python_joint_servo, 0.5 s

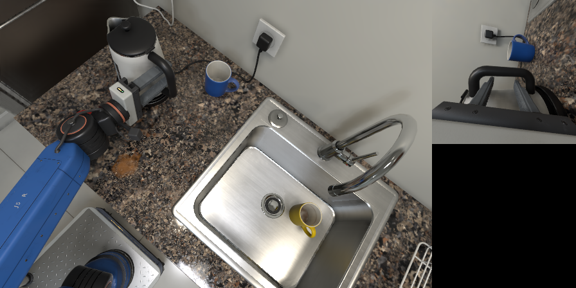R joints -24 -8 115 -107 25 22, 945 112 1033, 99 0 -15, -15 0 -99, 57. Camera 691 -197 1619, 30 11 -95, 63 -77 11
arm.servo_j([-0.422, -0.143, 2.008, -1.869, 0.433, 0.391])
arm.gripper.move(0.057)

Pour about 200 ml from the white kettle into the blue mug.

arm.servo_j([-0.424, -0.148, 1.997, -1.854, 0.434, 0.368])
arm.gripper.move(0.103)
